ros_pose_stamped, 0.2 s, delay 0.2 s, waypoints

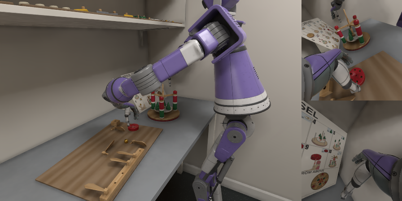R 491 -328 172, 27 -32 -91, 59 -69 42, 96, tips 15 -12 123, 21 106 124, 4 106 125, -13 107 122. L 432 240 61, -17 -3 -98, -16 99 0, 75, tips 15 -1 124, 24 -92 125, 6 -92 125, -10 -41 66. Base. Camera -171 945 501, 52 -79 -33, -84 -54 -4
right_pose: {position: {x: 0.4910, y: -0.3282, z: 0.1717}, orientation: {x: 0.917, y: 0.336, z: 0.072, w: 0.203}}
right_gripper: {position: 0.0960}
right_thumb: {thumb_x: 0.0150, thumb_y: -0.0121, thumb_z: 0.1230}
right_index: {index_x: 0.0211, index_y: 0.1057, index_z: 0.1242}
right_middle: {middle_x: 0.0040, middle_y: 0.1063, middle_z: 0.1253}
right_ring: {ring_x: -0.0125, ring_y: 0.1067, ring_z: 0.1216}
left_pose: {position: {x: 0.4317, y: 0.2402, z: 0.0610}, orientation: {x: 0.081, y: -0.993, z: 0.008, w: 0.087}}
left_gripper: {position: 0.0755}
left_thumb: {thumb_x: 0.0150, thumb_y: -0.0014, thumb_z: 0.1243}
left_index: {index_x: 0.0235, index_y: -0.0915, index_z: 0.1252}
left_middle: {middle_x: 0.0064, middle_y: -0.0922, middle_z: 0.1248}
left_ring: {ring_x: -0.0098, ring_y: -0.0407, ring_z: 0.0659}
base: {forward: 0.0000, left: 0.0000, turn_left: 0.000}

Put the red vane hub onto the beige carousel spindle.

right_pose: {position: {x: 0.4908, y: -0.3278, z: 0.1718}, orientation: {x: 0.917, y: 0.336, z: 0.072, w: 0.203}}
right_thumb: {thumb_x: 0.0149, thumb_y: -0.0120, thumb_z: 0.1231}
right_index: {index_x: 0.0211, index_y: 0.1056, index_z: 0.1242}
right_ring: {ring_x: -0.0126, ring_y: 0.1067, ring_z: 0.1216}
left_pose: {position: {x: 0.4308, y: 0.2398, z: 0.0520}, orientation: {x: 0.079, y: -0.993, z: 0.007, w: 0.085}}
left_gripper: {position: 0.0752}
left_thumb: {thumb_x: 0.0153, thumb_y: -0.0019, thumb_z: 0.1242}
left_index: {index_x: 0.0235, index_y: -0.0917, index_z: 0.1252}
left_middle: {middle_x: 0.0065, middle_y: -0.0924, middle_z: 0.1248}
left_ring: {ring_x: -0.0098, ring_y: -0.0407, ring_z: 0.0660}
base: {forward: -0.0003, left: 0.0004, turn_left: 0.000}
